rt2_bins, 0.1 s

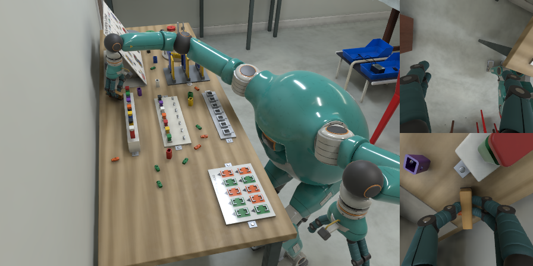R 550 -562 834, 6 -13 -99, 81 58 -3, 14, tips 0 -15 145, 12 15 146, -12 15 146. L 375 494 915, -1 0 -100, 0 -100 0, 126, tips 0 75 145, 12 -74 147, -12 -74 147. Base. Camera 883 767 1640, -38 -69 -61, -87 49 0

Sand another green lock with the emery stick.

0 127 127 138 128 128 128 255 128 128 128 128 128 128 128 128 128 128 128 128 128 128 128 0 128 128 128 128 128 128 128 128 128 128 128 128
